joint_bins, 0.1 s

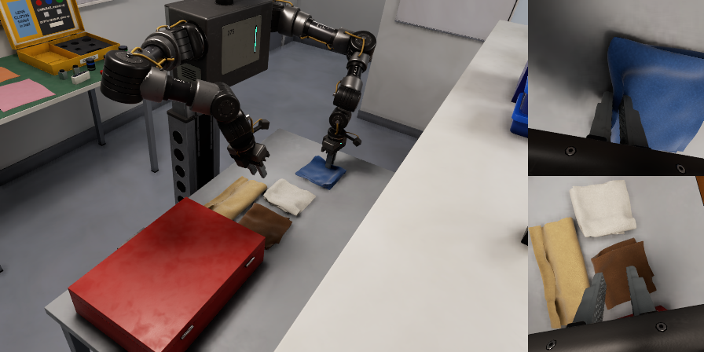R joints 112 62 -125 122 -47 7 55, 460 -305 211, 15 41 -90, 99 2 17, 27. L joints 84 17 -118 93 -57 -6 -17, 494 136 22, 0 -5 -100, -3 -100 5, 10. Torso joints 794. Base. Camera 1027 -1113 941, -45 66 -60, 80 60 7

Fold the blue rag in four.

128 128 128 128 128 128 128 62 130 128 129 129 127 129 129 12 128 128 128 128
